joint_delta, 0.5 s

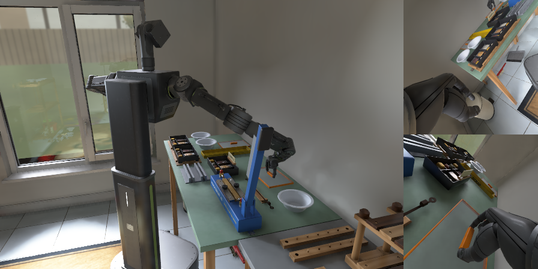R joints -44 67 20 68 126 -60 -103, 271 -589 46, 0 -1 -100, 68 74 0, 30, tips 13 10 105, 12 67 105, 5 37 53, -8 34 48, -18 34 44. L joints 53 85 -81 85 132 -50 -85, 424 442 140, -1 0 -100, -50 86 0, 5, tips 12 -26 104, 13 -52 106, 5 -36 63, -9 -34 55, -18 -33 50. Torso joints 816. Base. Camera -903 -905 652, 81 50 -32, 52 -86 -2

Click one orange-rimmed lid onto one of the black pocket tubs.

R420445677779312508781485t501515498i502484498m500500500r499501500l500500500 L500499500499499500500500t500500500m500500500r500499500l500500500 B500500500
